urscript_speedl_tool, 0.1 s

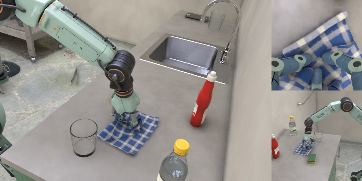R 32 541 597, 18 96 20, 98 -18 -2, 19, tips 0 -17 146, 16 9 146, -15 9 146. Camera 1469, 6 56 82, 99 -11 0

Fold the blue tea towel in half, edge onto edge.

speedl(in_tool([0.015, 0.028, -0.002, 0.26, 0.21, -0.96]), a=5)
rq_move(187)
set_thumb([0.000, -0.018, 0.008])
set_index([0.000, 0.000, 0.000])
set_middle([-0.013, 0.004, 0.007])
